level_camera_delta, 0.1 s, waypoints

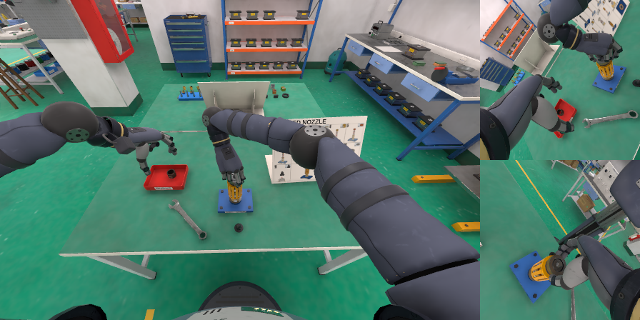R -19 501 368, 0 100 0, 47 0 -88, 44, tips 15 16 125, 23 74 125, 7 75 125, -10 40 66, -22 40 59. L -239 375 337, 0 100 0, -49 0 -87, 80, tips 15 1 125, 24 -94 126, 6 -94 125, -10 -41 67, -21 -39 60. Base. Head 0 48. Camera 684, 0 74 67, 100 0 0

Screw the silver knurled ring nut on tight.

R500500501500504500481t502534490i499486497m499486495r500500496l501500496 L500501500501500500500t500500500i500500500m500500500r500500500l500500500 E499498
